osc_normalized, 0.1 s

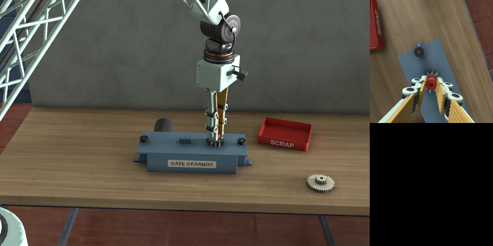R 551 -568 124, 0 0 -100, -87 50 0, 24. Base. Camera -731 -521 884, 87 3 -50, 4 -100 1

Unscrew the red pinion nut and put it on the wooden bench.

[0.000, 0.000, 0.000, -0.004, -0.002, 0.241, 0.76, 0.000, 0.000, 0.000]
